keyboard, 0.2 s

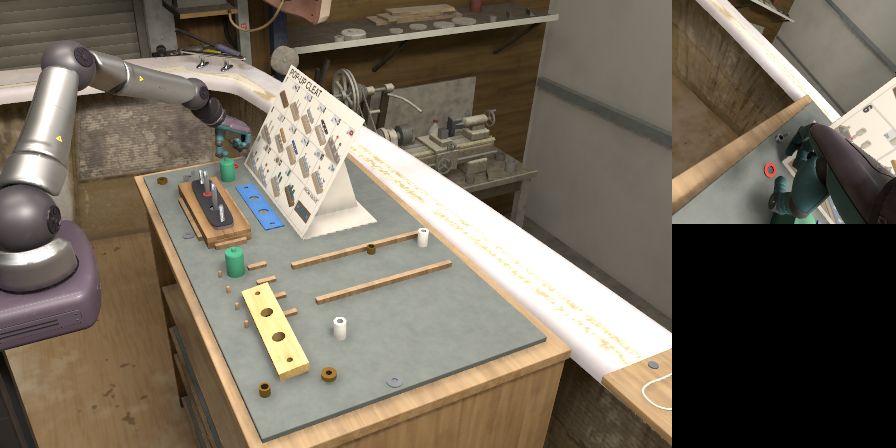R -277 744 1581, 0 100 0, 71 0 70, 19, tips 17 23 107, 17 70 108, 6 43 74, -10 40 66, -22 39 60. Base. Camera 792, 0 52 85, 100 0 0

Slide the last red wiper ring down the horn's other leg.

> f13
